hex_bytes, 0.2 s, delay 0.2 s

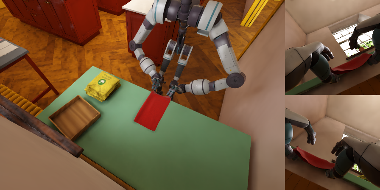R 130 962 728, -26 13 -96, -3 -99 -13, 72, tips 21 12 153, 30 104 154, 6 104 155. L 250 963 663, -67 14 -73, 9 99 10, 72, tips 21 -12 153, 30 -104 154, 6 -105 155. Base. Camera 974, 2 82 58, 100 -2 0

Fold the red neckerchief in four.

80483B7C88008008006458008008008008008008008008008087CA7C780080080064E800800800800800800800800800800800800
